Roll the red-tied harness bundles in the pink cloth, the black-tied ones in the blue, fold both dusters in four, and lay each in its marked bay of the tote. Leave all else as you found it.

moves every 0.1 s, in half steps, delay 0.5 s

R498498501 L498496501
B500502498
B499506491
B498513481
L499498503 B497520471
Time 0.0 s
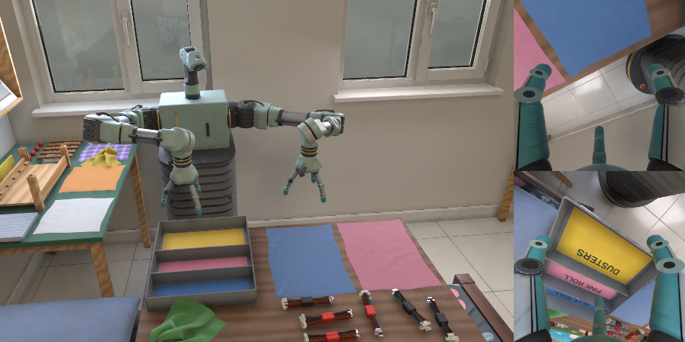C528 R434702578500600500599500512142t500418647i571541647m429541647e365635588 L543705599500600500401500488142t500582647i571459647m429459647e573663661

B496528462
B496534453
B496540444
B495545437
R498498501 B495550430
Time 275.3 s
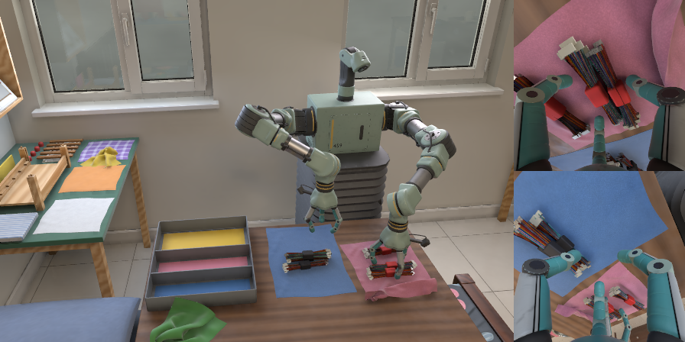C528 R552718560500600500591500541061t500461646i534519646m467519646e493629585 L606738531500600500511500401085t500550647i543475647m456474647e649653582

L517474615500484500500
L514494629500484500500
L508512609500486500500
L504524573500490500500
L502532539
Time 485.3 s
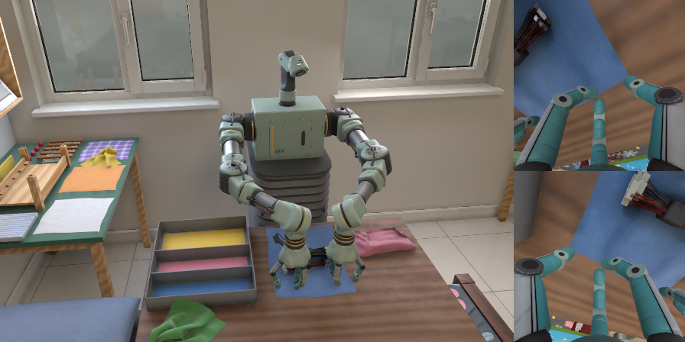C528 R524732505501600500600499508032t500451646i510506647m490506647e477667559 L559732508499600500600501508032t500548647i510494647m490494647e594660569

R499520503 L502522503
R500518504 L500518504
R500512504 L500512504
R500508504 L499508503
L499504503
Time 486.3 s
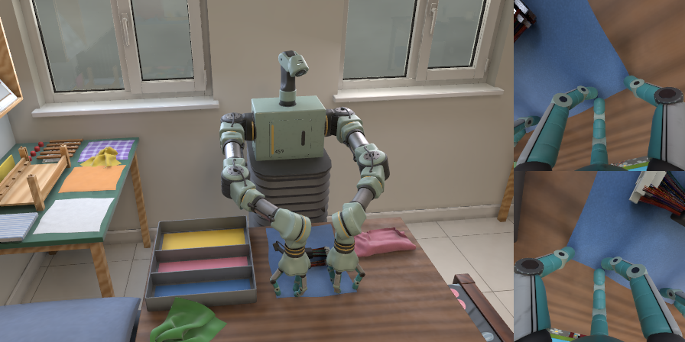C528 R524739505501600500600499508032t500451646i510506647m490505647e479672560 L559739507499600500600501508032t500548647i510494647m490494647e592665569

Lt500488502
Lt500486500
Lt500483499
Lt500483498
Lt500484497
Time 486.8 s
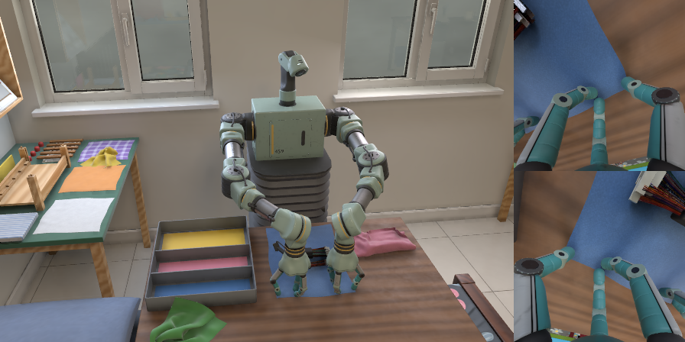C528 R524739505501600500600499508031t500451646i510505647m490505647e479672560 L559739507499600500600501508026t500540649i510494647m490494647e592665569

Lt500483496
Lt500484495
hold
hold
hold
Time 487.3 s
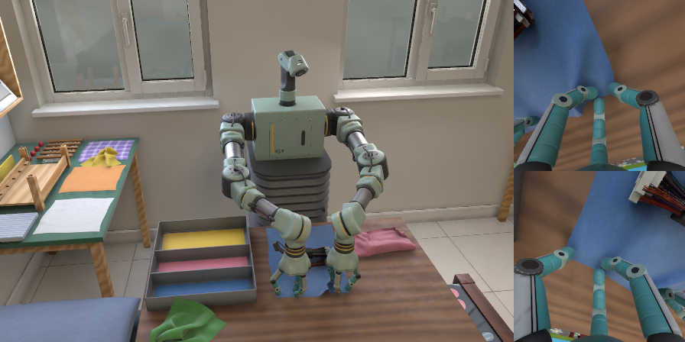C528 R524739505501600500600499508031t500451646i510505647m490505647e479672560 L559739507499600500600501508011t500517648i510494647m490494647e592665569

Rt500511500
Rt500511503
Rt500510503
Rt500511502
Rt500515500
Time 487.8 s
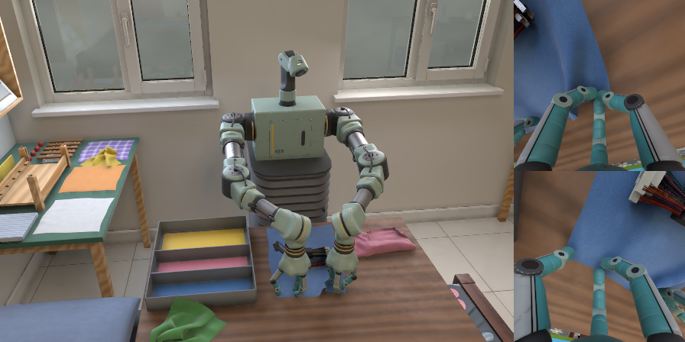C528 R524739505501600500600499508031t500451646i510505647m490505647e479672560 L559739507499600500600501508002t500504644i510494647m490494647e592666569

Rt500516499
Rt500516499
Rt500516498
Rt500516497
Rt500517495
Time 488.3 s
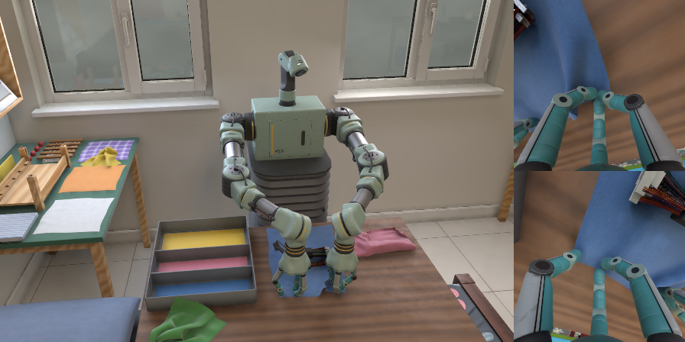C528 R523739504500600500600500508020t500469649i510506647m490505647e479671560 L559739507499600500600501508002t500504644i510494647m490494647e592666569

Rt500512496
Rt500508497
hold
hold
hold
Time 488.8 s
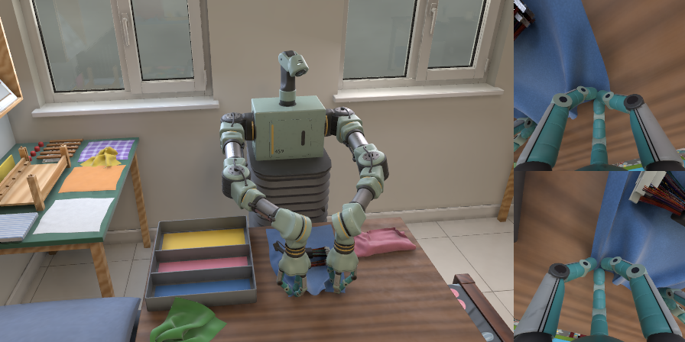C528 R524739505501600500600499508004t500491646i510505647m490505647e479672560 L559739507499600500600501508002t500504644i510494647m490494647e592666569

hold
hold
hold
hold
hold
hold
Li491506495m509506495
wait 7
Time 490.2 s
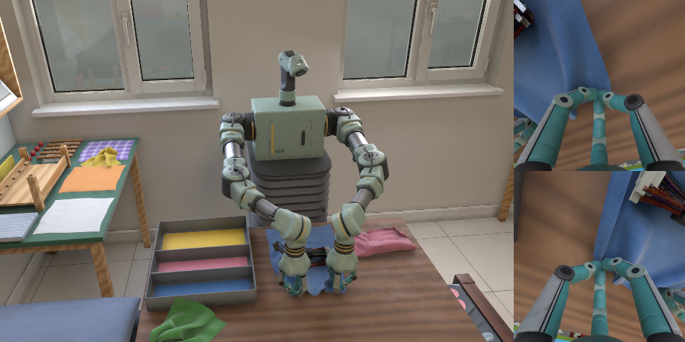C528 R524739505501600500600499508001t500495645i509506646m492506646e479672560 L559740507499600500600501508000t500504644i508495646m492495646e592666569

hold
Ri491494495m509494495
hold
hold
hold
R498500504m507495495
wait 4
R499492506 L500490507
R498482508 L499480510
R499468513499500503500 L500466514499500498500
R497456518 L499456520
R499450524497500502500 L500450526498500497500
R498450530 L499450532
R497454535496500500500i492495495 L499454536496500498500
R496456543496500500500 L498456542494500499500
R496460545494500499500 L499460546493500500500
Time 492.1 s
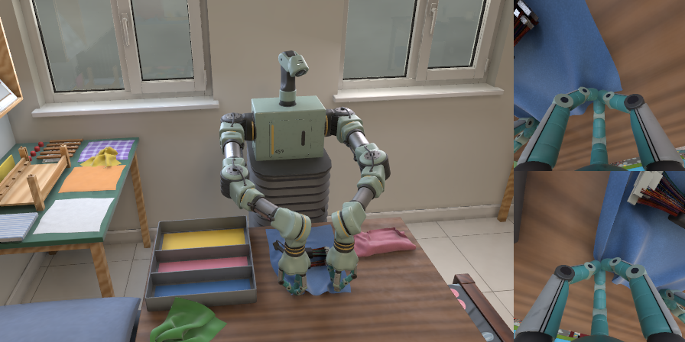C528 R524737505501600500600499508001t500495645i509506646m492506646e477669559 L559737508499600500600501508000t500504644i508495646m492495646e595663569

R497462547494500499500 L498462549493500500500
R496464550492500498500 L497464552493500500500
R497468552492500498500 L496466553493500500500
R497470554490500499500 L497470554492500498500
R497474554490500499500 L497474554490500499500
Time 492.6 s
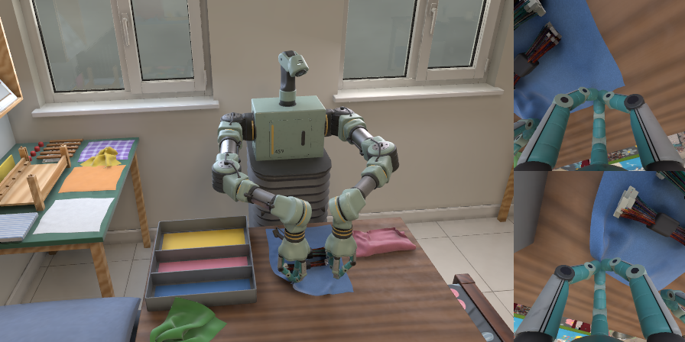C528 R523729511500600497600500508001t500495645i509506646m492506646e469664559 L559728514501600497600500508000t500504644i508495646m492495646e603655571

R496480557490500499500 L496482557490500499500
R496488557489500498500 L496488557487500499500
R496494560487500499500 L496494557487500499500
R496498557487500499500 L496498557487500499500
R496500550489500498500 L496500550490500499500
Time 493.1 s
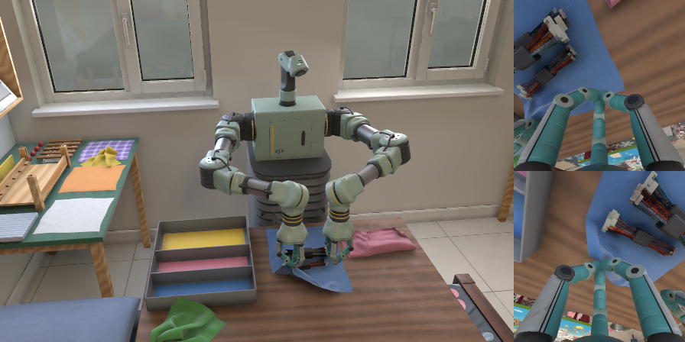C528 R522722521501600491600500508001t500495645i509506646m492505646e460662560 L558722524501600491600500508000t500504644i508495646m492495646e611650574

R497500540492500498500 L498500542492500498500
R498500527 L500500526
L500500514
hold
R499498503
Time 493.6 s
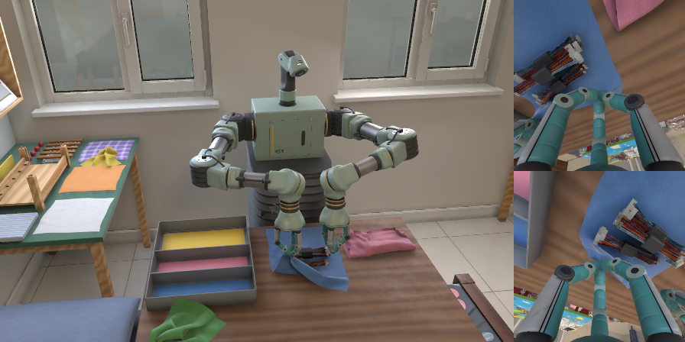C528 R522721531502599483600500508001t500495645i509506646m492505646e453662562 L557721534502599483600499508000t500504644i508495646m492495646e618648577

hold
hold
hold
hold
L500498500
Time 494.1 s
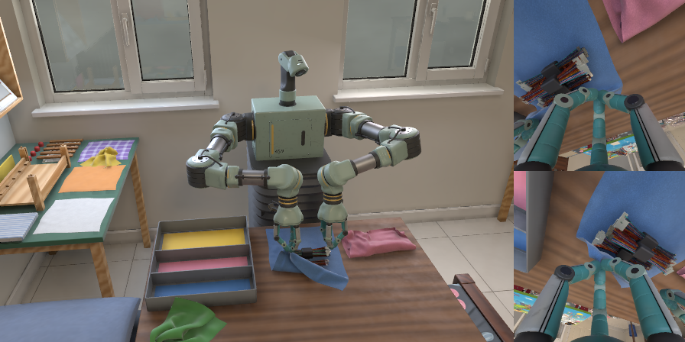C528 R522721535503598481600499508001t500495645i509506646m492505646e452662562 L557721538503598480600499508000t500504644i508495646m492495646e619648577

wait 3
Lt500511502i503499501m498499501
Lt500509499
Lt500513502
Lt500516503
Lt500518503
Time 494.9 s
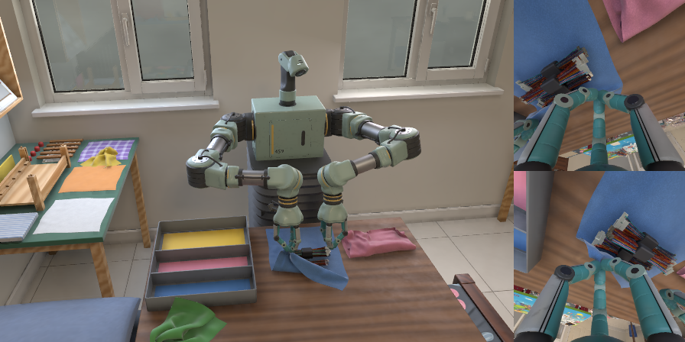C528 R522721534503598481600499508001t500495645i509506646m492505646e452662562 L557721537503598481600499508000t500504644i508495646m492495646e619648577

Lt500517502
Lt500517501
Lt500518500
Lt500517499
Lt500515498
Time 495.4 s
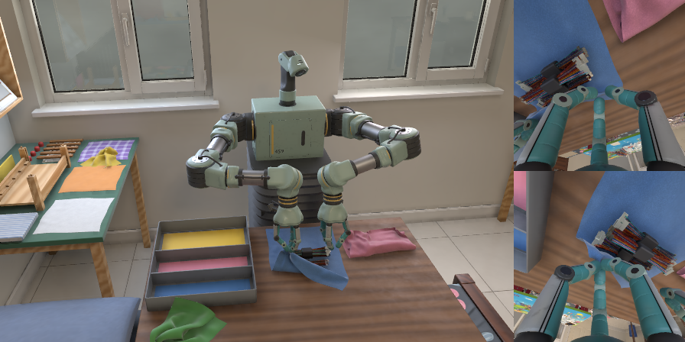C528 R522721534503598481600499508001t500495645i509506646m492505646e452662562 L557721537503598480600499508018t500528647i510494646m491495646e619648577

hold
hold
Lt500502500
hold
L498498497500504500500
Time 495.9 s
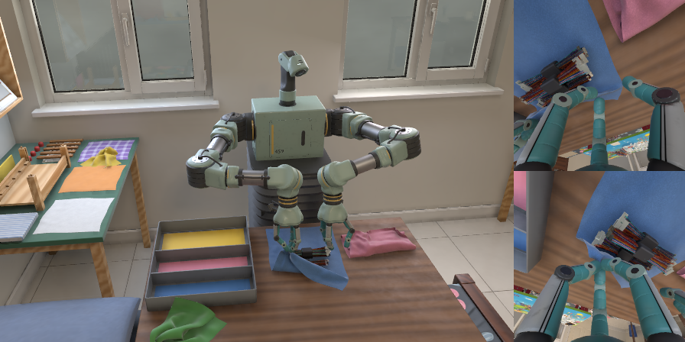C528 R522721534503598481600499508001t500495645i509506646m492505646e452662562 L557721537503598480600499508033t500551647i510494647m491495646e619648577

L497498488503510501500
L494500473506522498500
L490504459512532497500
L487510449517542496500
L483516444518548495500
L482522445517548496500
L478526447515546498500
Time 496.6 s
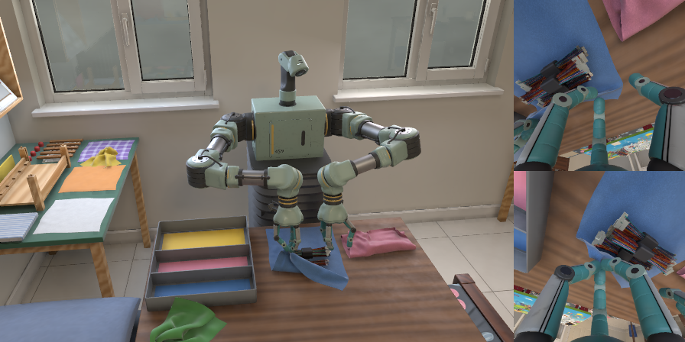C528 R522721535503598481600499508001t500495645i509506646m492505646e452662562 L557721536502598481600499506037t500556646i510494647m491495646e618648577

L475536450514544500500
L471550452513540501500
L472558461511532502500
L481558474508522502500
L490548488504514502500
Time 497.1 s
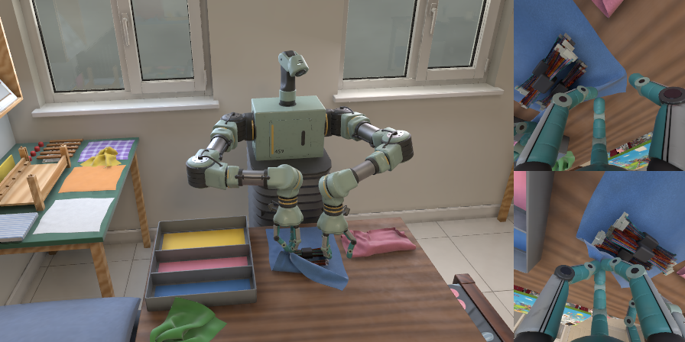C528 R522721534503598481600499508001t500495645i509506646m492505646e452662562 L554725526501600493597498475037t500556646i510494647m491494646e608651573

L496538498
L500526500
L501518502
L501510502
hold
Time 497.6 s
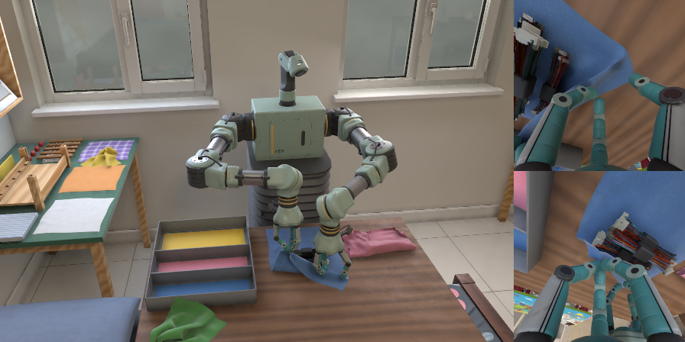C528 R521721534503598481600499508001t500495645i509506646m492505646e452662562 L549735518499600501589502455037t500556646i510494647m491494646e596659570

hold
hold
hold
Lt500480500
Lt500490504
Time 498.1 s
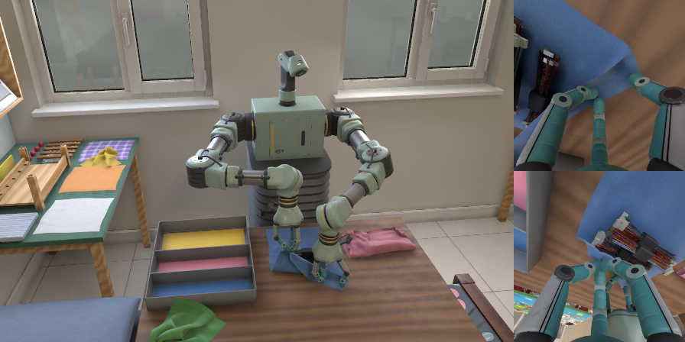C528 R522721534503598481600499508001t500495645i509506646m492505646e452662562 L549739518498600501589502454037t500556646i510494647m491494646e595662569

Lt500488503
Lt500488502
Lt500483500m499500500
Lt500483499
Lt500483498
Lt500483497
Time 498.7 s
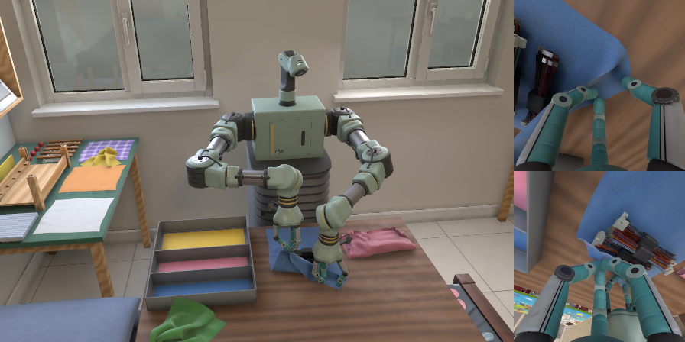C528 R521721535503598481600499508001t500495645i509506646m492505646e452662562 L549739518499600500589501454029t500545649i510494647m491494646e595662569

Lt500484497
Lt500485496
Lt500485496
hold
Lt500493498
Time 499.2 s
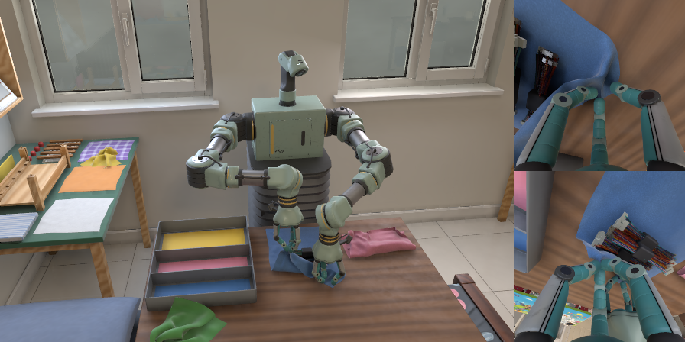C528 R522721534503598481600499508001t500495645i509506646m492505646e452662562 L549739518499600500589501454014t500522648i510494647m490494646e595662569

hold
hold
hold
hold
hold
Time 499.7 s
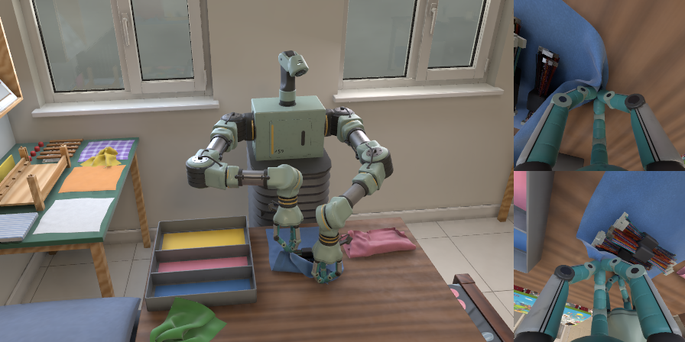C528 R521721534503598481600499508001t500495645i509506646m492505646e452662562 L549739518498600501589502454003t500505645i510493647m490493646e595662569

hold
hold
hold
hold
hold
Li491507495m510506495
hold
Lm509506495
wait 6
L502496503
L502492503
L503488505
L503482508
L505476511499494498500
L506472513496490498500
L509470513496484498500
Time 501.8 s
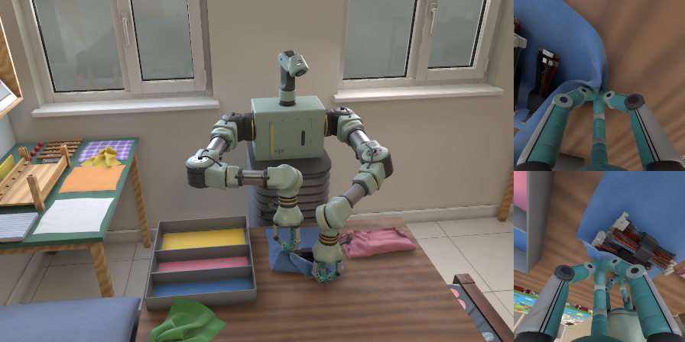C528 R521721534503598481600499508001t500495645i509506646m492505646e452662562 L549739518498600501589502454000t500505645i507496645m495496644e595662569

L510470515494480499500
L509472513494482499500
L508476512496484498500
hold
hold
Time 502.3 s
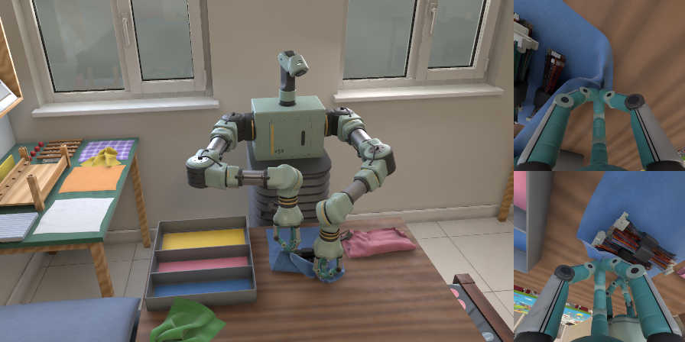C528 R522721535503598481600499508001t500495645i509506646m492505646e452662562 L550735520499600499591500459000t500506645i507496645m494496645e598659570

L502496503500498500500
hold
hold
hold
L499496503500508500500t500512501i509495501m490495502
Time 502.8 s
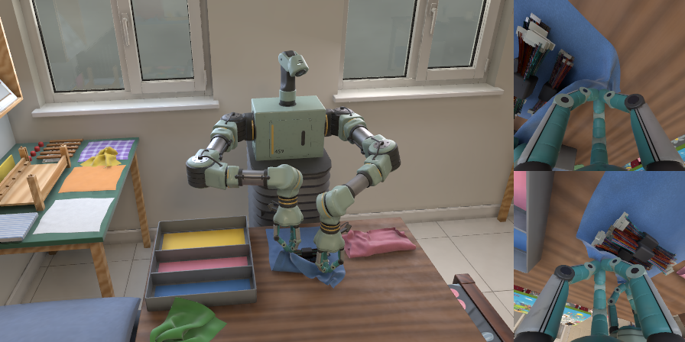C528 R521721534503598481600499508001t500495645i509506646m492505646e452662562 L551732521501600497594498467000t500506645i507496645m494496645e601656571

L501496502500516500500t500520501i516491501m483491502
L503496501500530500500t500518501i519489502m480489502
L503496501500540500500t500516500i515491501
L504496500502548499500t500509500
L506494501502552499500
L504494500502552499500
